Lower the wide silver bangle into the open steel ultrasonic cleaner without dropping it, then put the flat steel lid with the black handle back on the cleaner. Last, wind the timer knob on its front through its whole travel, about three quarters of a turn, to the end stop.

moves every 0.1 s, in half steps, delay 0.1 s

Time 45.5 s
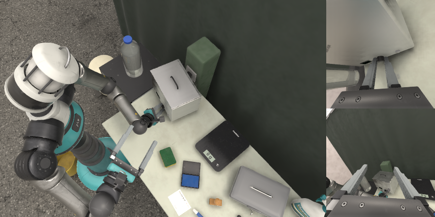C565 R485682313546507589580540456080e437743254 L498797389542557571532563430021e432758400

L500500504514500507500
L500502504509500507500e501502487
L500502506509500505500
L500502506508500503500
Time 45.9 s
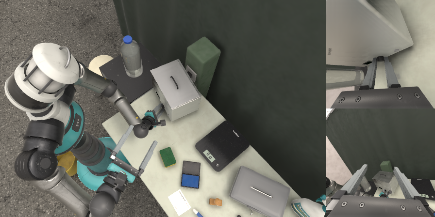C565 R485682313546507589580540456080e437743254 L498797389540552576529571436021e432759397

L500502506506500504500
L500502506506500504500
hold
hold
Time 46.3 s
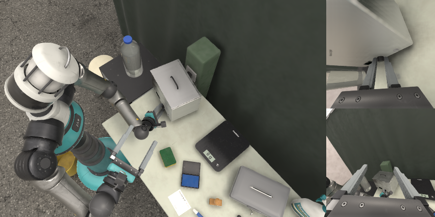C565 R485682313546507589580540456080e437743254 L498797389540549578527574439021e433759395

L500502506511498506500e495506483
L500500506519498509500e493510468
L500500506519500509500
L500500506514500507500e499502483
